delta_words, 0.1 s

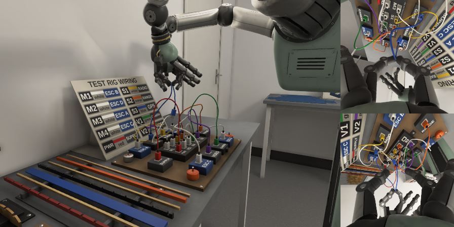R 3 88 920, 17 82 -54, 98 -9 18, 34, tips 0 -27 145, 23 102 129, 0 25 146, -23 103 129. L 0 60 792, 19 91 37, -95 8 30, 0, tips 0 6 142, 23 -103 129, 0 -10 143, -23 -103 128. Base. Camera 317, 0 21 98, 100 0 0

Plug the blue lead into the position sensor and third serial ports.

R down 2 away 5 tipaway 2 cw 2 tipleft 1 open 1t500500500i500501500m500500500r500500500 L right 0t500491496i500498498m500514494r500500500 B500500500
